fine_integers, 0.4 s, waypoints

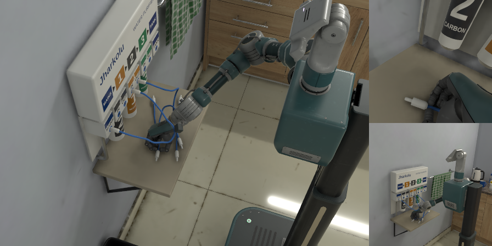R 515 -1 -4, -5 37 -93, 99 15 1, 1, tips 18 31 106, 20 51 108, 7 44 75, -10 40 66, -22 39 60. Camera 102 870 1436, 20 -57 -80, -94 -34 1
51515,-76,-429,-18432,-21451,-3685,121,1769,3147,10563,1964,5144,10788,662,4392,7451,-1005,4024,6613,-2164,3908,5981

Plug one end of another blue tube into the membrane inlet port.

50481,-528,1348,-18399,-21452,-3604,0,2020,5202,9517,2388,3314,9368,662,4392,7200,-1005,4026,6318,-2064,3908,5682
